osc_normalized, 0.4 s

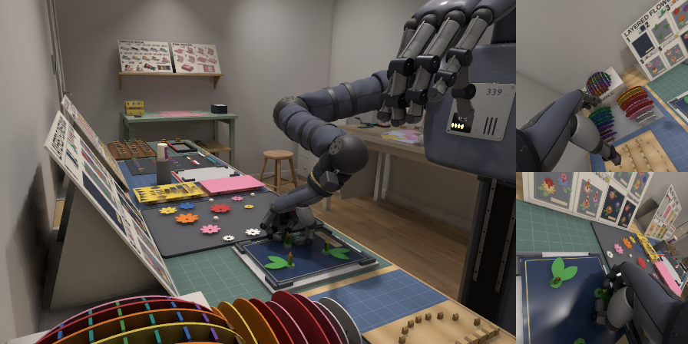R 521 -105 11, -1 0 -100, 67 -74 0, 14, tips 18 26 106, 17 68 108, 6 43 73, -10 41 63, -21 39 58. L 563 206 315, 0 0 -100, -100 0 0, 96, tips 15 12 123, 21 -106 124, 4 -106 125, -13 -107 122, -28 -104 102. Base. Camera 896 445 345, -46 -85 -26, -88 48 2

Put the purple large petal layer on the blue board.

[-0.023, -0.043, 0.197, 0.000, -0.002, 0.098, 0.30, -0.012, -0.051, 0.018, -0.014, 0.048, 0.019, 0.000, 0.000, 0.000, 0.000, 0.000, 0.012, -0.001, 0.000, 0.010, 0.000, 0.000, 0.000, 0.000, 0.000, 0.000, -1.00, 0.000, 0.000, 0.000, 0.000, 0.000, 0.000, 0.000, 0.000, 0.000, 0.000, 0.000, 0.000, 0.000, 0.000, 0.000, 0.000, 0.000, 0.000]
